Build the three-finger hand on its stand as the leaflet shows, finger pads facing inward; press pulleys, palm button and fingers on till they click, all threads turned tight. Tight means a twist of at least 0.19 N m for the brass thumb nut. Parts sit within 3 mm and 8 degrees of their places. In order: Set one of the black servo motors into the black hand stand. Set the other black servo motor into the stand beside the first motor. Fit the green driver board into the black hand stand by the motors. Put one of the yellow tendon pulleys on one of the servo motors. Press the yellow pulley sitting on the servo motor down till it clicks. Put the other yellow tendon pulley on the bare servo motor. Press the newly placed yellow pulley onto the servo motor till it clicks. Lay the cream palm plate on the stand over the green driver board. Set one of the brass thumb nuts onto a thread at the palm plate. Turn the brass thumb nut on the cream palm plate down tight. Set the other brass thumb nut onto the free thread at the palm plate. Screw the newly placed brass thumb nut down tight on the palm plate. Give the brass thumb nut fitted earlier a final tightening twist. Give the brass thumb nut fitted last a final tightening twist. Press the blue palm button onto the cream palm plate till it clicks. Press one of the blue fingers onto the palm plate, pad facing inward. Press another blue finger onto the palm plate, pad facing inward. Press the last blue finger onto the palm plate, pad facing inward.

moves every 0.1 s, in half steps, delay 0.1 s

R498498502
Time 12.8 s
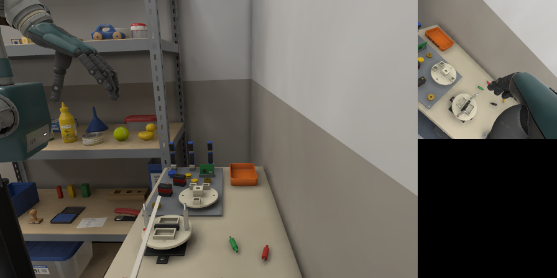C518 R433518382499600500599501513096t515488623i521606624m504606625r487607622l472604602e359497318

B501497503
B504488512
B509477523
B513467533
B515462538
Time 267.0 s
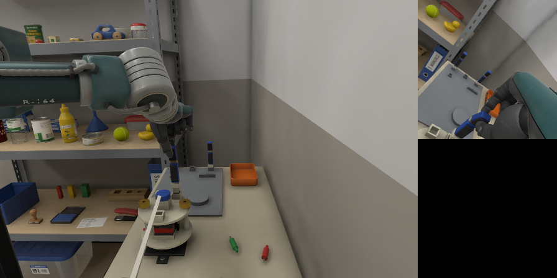C518 R474548382502595531506469595004t515532624i516558626m507545563r490542556l478542551e407502299

R498506502
R496508501
R496508501
R498508502
R498508502
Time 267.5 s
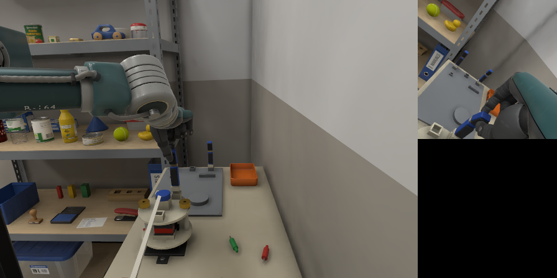C518 R473550382502595531506469595004t515532624i516558626m507545563r490542556l478542551e407503299

R498508502
R498506502
hold
R498498502
hold
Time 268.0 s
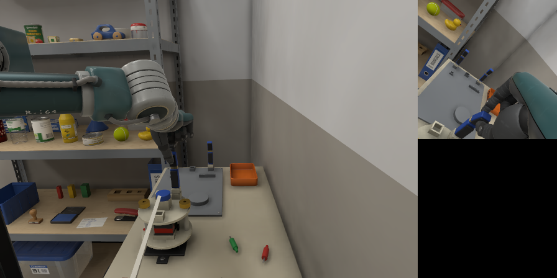C518 R473551382503595531506469595004t515532624i516558626m507545563r490542556l478542551e407504300

hold
hold
hold
hold
Rt500512496i502486495r500501501l501499501
Rt501521493i504478491m500500501
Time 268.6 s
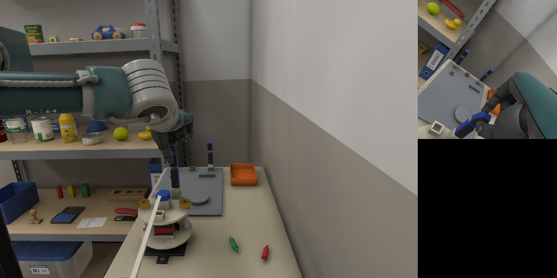C518 R474551382502595531506469595004t515532624i516558626m507545563r490542556l478542551e407504300

R496502501t502524490i505475488
R496506501t503525490i505475488m499500500
R498510502r500500499l500500499
R498514502
R498518502i505474488
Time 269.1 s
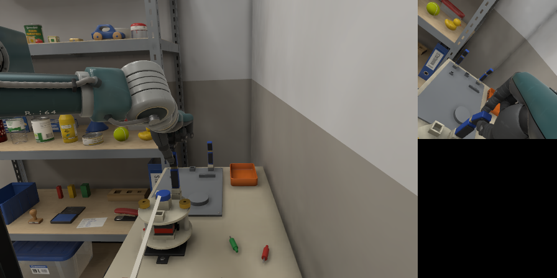C518 R473552382503595531506469595002t514534624i516557625m506545563r490543557l478541552e407504300

R498522502
R498524502
hold
R500500502500500500500
R499500504498500502500
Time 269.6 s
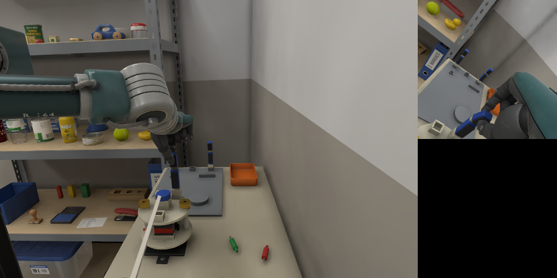C518 R473552382503595532506468595002t514535623i516558626m506545563r490543556l478541551e407504300

hold
hold
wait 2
R495504503t502518494i503480492
Rt501506498i501493498
Rt500499500i500501500
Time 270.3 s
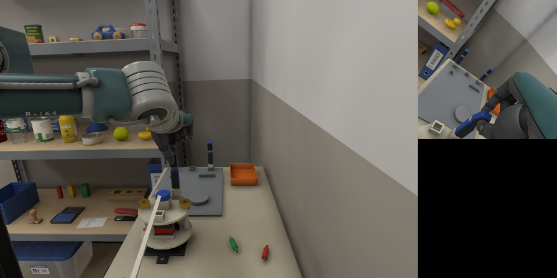C518 R474552382503595531507469595002t514534624i516558626m506545563r490543556l478541551e407504300

Ri500501500
R498502502t500499500i500502500
R498498502t501498500i500502500
Rt501494500i500507499m500500502r500499501l500499501
R498494502t501493500i499508499m500499505r500497503l501498503
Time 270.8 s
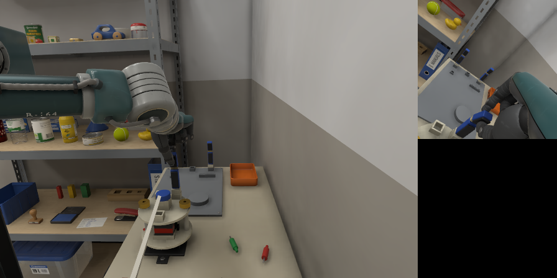C518 R474552382502595531507469595006t514531624i516561626m506545563r490543556l478541551e407504300

R498486502t500496501i499506500m500499504r500498506l501498505
R497476506i499502500m500498505r500499504
R501456522t500501500m500498504r500500503
R508442546i500499500r500500502l500500502
R517450583m500500502r500500502
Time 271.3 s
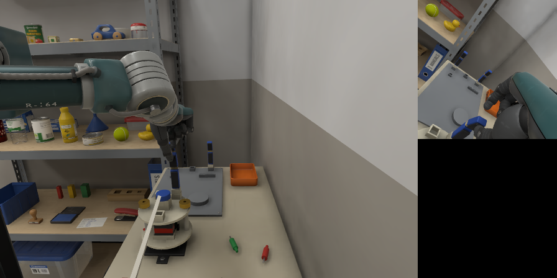C518 R474549383502595531507469595015t515525625i515568625m506542569r490540561l479539556e407504300

R523470612m500501502r500500502l500500502
R527484627500498502500r500500502e589562573
R529492627r500500502l501500502
R527496627m500501501r500500502
R525500625m500501501
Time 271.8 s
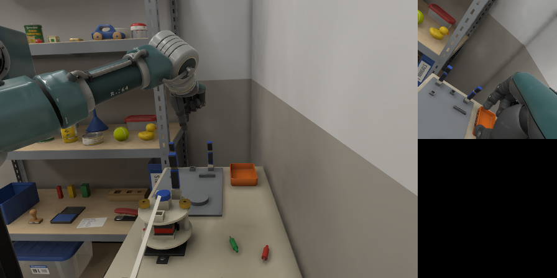C518 R480539409501595530506470595014t515527624i515568626m506542572r490540564l478539558e427519316

R525500625500500498500m500501501
R527500627m500501501
R529500627
R527504625500500498500e550500606
R524524616e537504600
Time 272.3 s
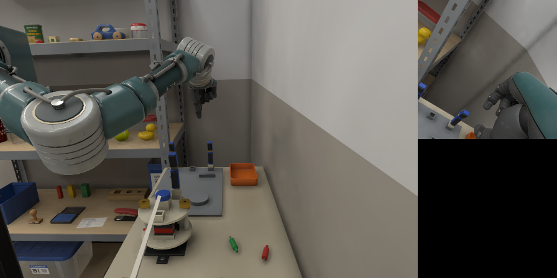C518 R487539442501595530505470595014t515527624i515568626m506543574r490540566l479539560e445525344

R522550600e520516588
R513586562500500500500
R505608525
R500606502
R498582498
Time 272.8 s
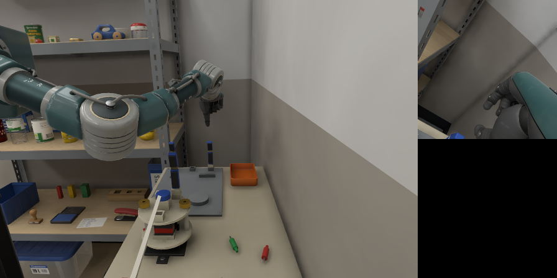C518 R493555468500596529505471596014t515527624i515568626m506543574r490540566l479539560e449531363

R496546499
hold
R498502502
hold
R498502502
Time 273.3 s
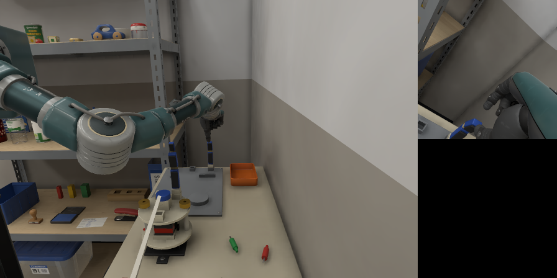C518 R493567467501595530505470595014t515527624i515568626m506543574r490540566l479539560e447536363

R498514500
R498526500500500498500
R498530500
R498526502
hold
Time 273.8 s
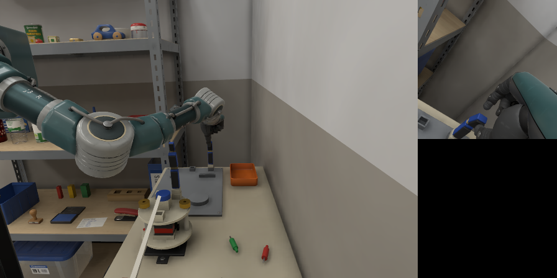C518 R493571467502595530505470595014t515527624i515568626m506543574r490540566l479539560e445538364

R498504502
R498498500
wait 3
Rt500504501i500495500
hold
Rt500504500i500494500
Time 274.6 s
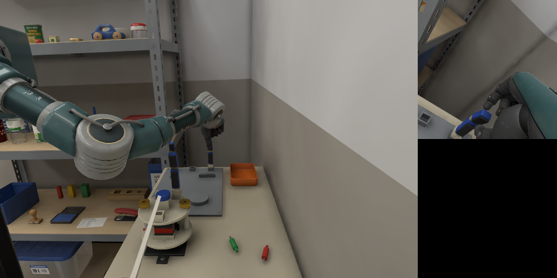C518 R493573467502595530505470595013t515527624i515567626m506543574r490540566l479539560e445539364

Rt500506500i500494500
Rt500506500i501494500
Rt500505500i501494500
Rt501503498i501495498
Rt501507497i501491496m500500498r500500498l500500498
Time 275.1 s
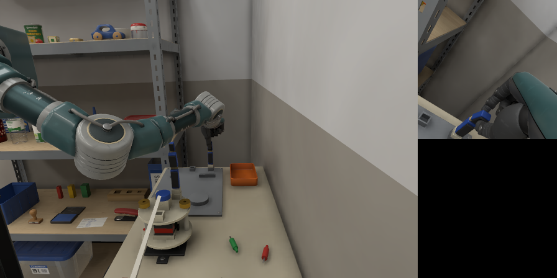C518 R493573467502595530505470595004t515533625i516560627m506544574r490540566l479539560e445539364

R498498502t501509496i501491496m500500497r500500497
R496492501t501510497m500500497r500500497l501500497
R496482501i501492498m500500497r500500497
R498472502m500500497r500500497l501501497
R496456499e513476494
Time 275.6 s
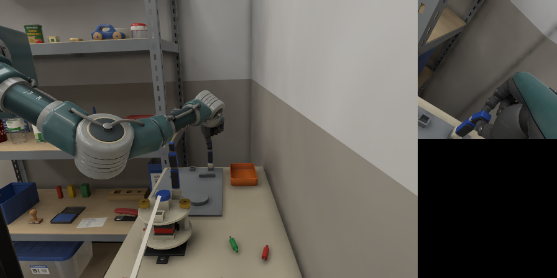C518 R493572467502595530505470595003t515533624i516558625m506544571r490540563l479539557e445538364

R495436495m500500497r500500497l500500498
R489418478m500500497l500500498
R479412451m500500497r500501497l500500498
R468422423
R461440406m500500497l500501498
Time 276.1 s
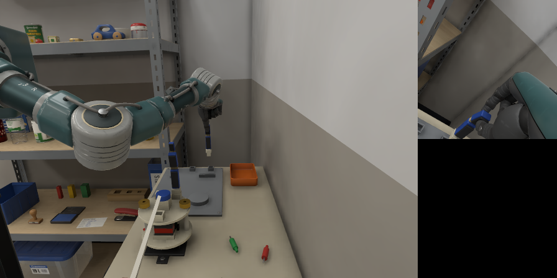C518 R491554462502595530505470595003t515533624i516559626m507544566r490540558l479540553e448531357

R458460395
R457476391m500501498r499501499
R455486389500500502500e444478397
R455494389e435472398
R455496387r500502499l500501500
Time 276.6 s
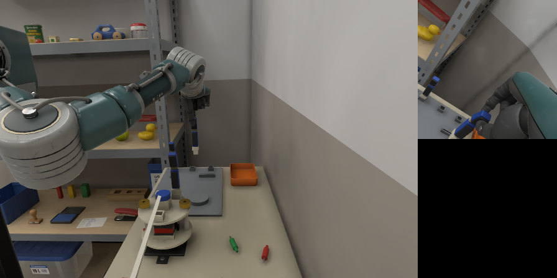C518 R482544436502595530505470595004t515533624i516559626m507545563r490541557l479541551e437526330

R455500387
R455500387
R457502387
R458502393
R463504402
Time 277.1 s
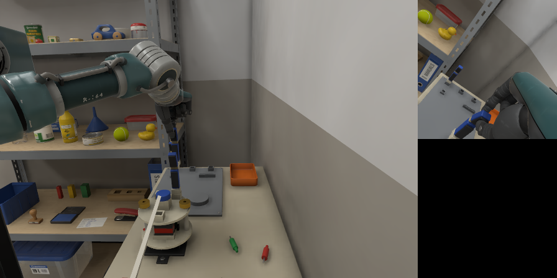C518 R470544402502595530505470595004t515533624i516559626m507545563r490543556l478542551e416513306

R469508419498500500500
R478516442
R487514466
R494508485
hold
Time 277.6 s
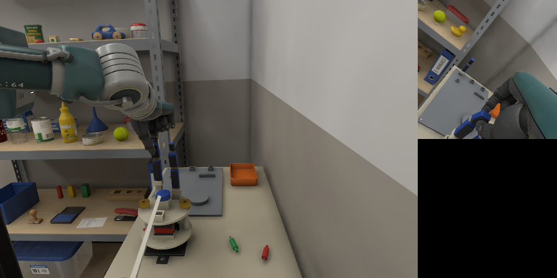C518 R464546384502595530505470595004t515533624i516559626m507545563r490543556l478542551e401492297

hold
hold
R497500504502500500500
R495500503506502499500
R496502501508504497500
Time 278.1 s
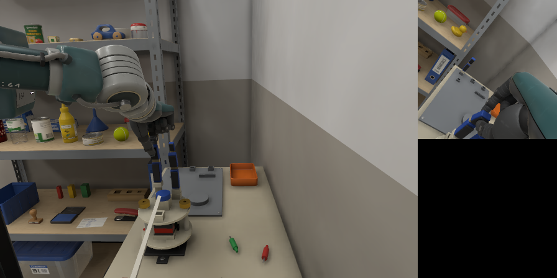C518 R464547383502595530505470595004t515533624i516559626m507545563r490543556l478542551e401492297

R496504501
R498504502
R499504504
R500506502
R498506502
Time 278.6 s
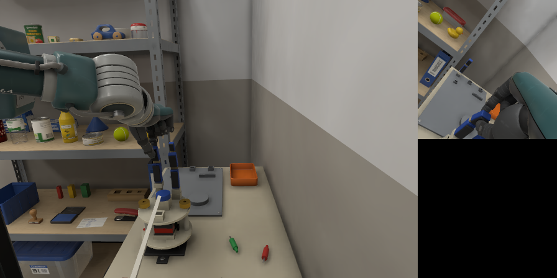C518 R464548383503594534507466594004t515533624i516559626m507545563r490543556l478542551e400490297

R496508501
R497508504
R498508502
R498506502
R498506502
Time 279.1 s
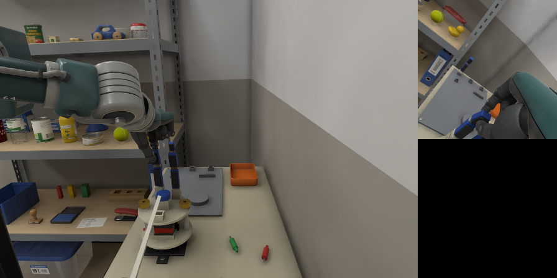C518 R464550383503594534507466594004t515533624i516559626m507545563r490543556l478542551e401491297

R497508504
R497506504
hold
R498498502
Rt501508498i502490497
hold
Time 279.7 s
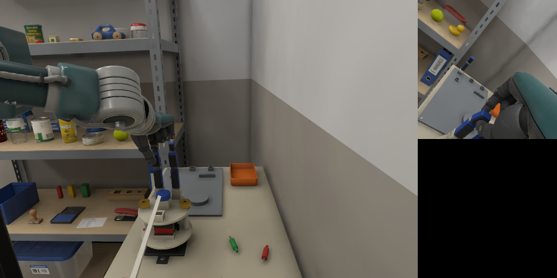C518 R464552383503594534507466594003t515534624i516559626m507545563r490543556l478542551e401492297

hold
hold
hold
Rt501514496i502486495m500500501r500500501
Rt502522492i503478490
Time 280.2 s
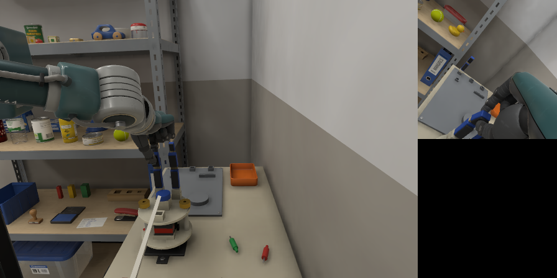C518 R464551383503594534507466594004t515533624i516558626m507545563r490543556l478542551e401492297

R496502501t503525490i504475488
R496506501i501474488m500500499r500500499
R495512503
R497516504
R498518502t504523491
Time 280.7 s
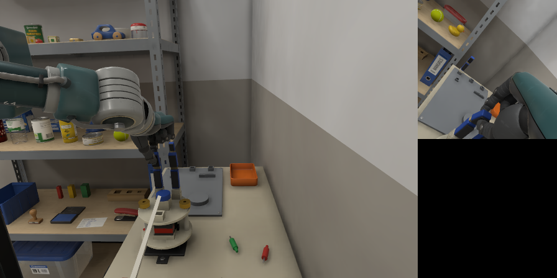C518 R464552383504594534507466594002t514535624i517559626m507545563r490543556l478542551e401492297

R498522502
R500524502
R498524502t504523491i504474488
R500500502
hold
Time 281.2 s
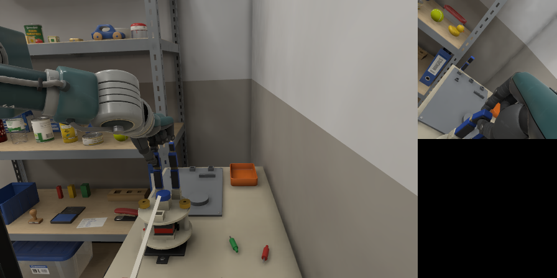C518 R463552383504594535507465593001t514536623i516559626m507545563r490543556l478542551e401492297

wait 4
R497504504t502514496i503486495
Rt500501500i500499500
Rt500499500i500501500
Rt500499500i499501500
R497500504t500498500i499501500
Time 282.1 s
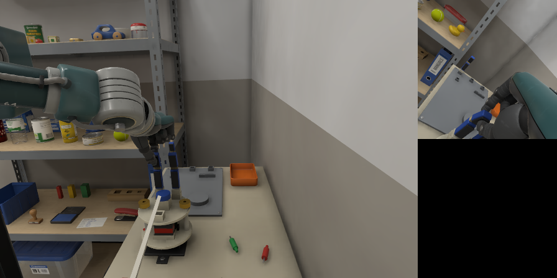C518 R464552383504594534507466594004t514533624i516560626m507545563r490543556l478542551e401492297

Rt500498500i499502500
R498496502t501492500i500509499m500500502r500499502l500499501
R498494502i499507499m500499507r500500504l500499503
R498486502t501496500i500505500m500499505r500499504l500499503
R497476504m500498505r500498506l501498506
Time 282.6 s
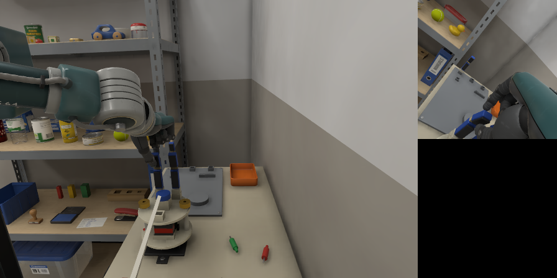C518 R464552383503594534507466594013t514528624i515566625m507545564r490542557l478541552e401492297

R497454510m500499504l501499503
R495438523500496500500m500499504r500500503l500500503
R493448562496482499500r500500502l500500502
R493472596494466501500m499500502r500500502
R498490613490454501500e616654579
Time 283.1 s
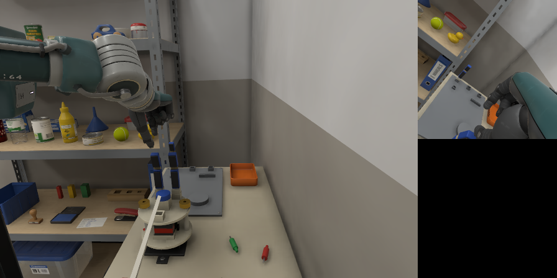C518 R462541389502594533501467594015t514526624i515569626m507542572r490541564l478540558e403496298

R500496617486444498500m500501501l501500501e632616611
R494496614486438496500m500501501
R489498606486436496500
R488498597487438494500
R489498593487438492500
